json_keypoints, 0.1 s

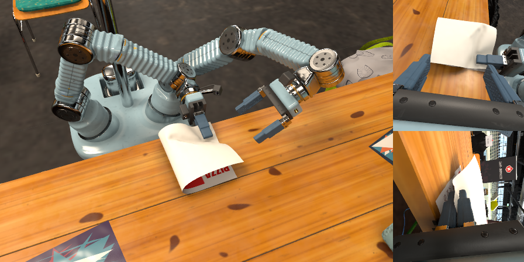R 469 169 766, 99 0 -15, 15 0 99, 6. L 541 258 864, 1 -84 -55, -100 -1 0, 94. Camera 991 -56 1490, -59 22 -78, 35 94 0
{"right": {"points": [350.7, 168.8, 784.5, 467.3, 169.0, 753.2, 471.3, 169.0, 778.8]}, "left": {"points": [539.3, 358.0, 929.8, 484.2, 256.9, 863.7, 597.8, 258.5, 864.2]}}

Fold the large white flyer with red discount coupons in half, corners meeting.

{"right": {"points": [351.0, 168.7, 783.6, 467.9, 168.8, 754.9, 471.0, 168.9, 774.6]}, "left": {"points": [532.5, 326.0, 949.8, 476.3, 223.3, 887.2, 589.9, 224.1, 887.0]}}
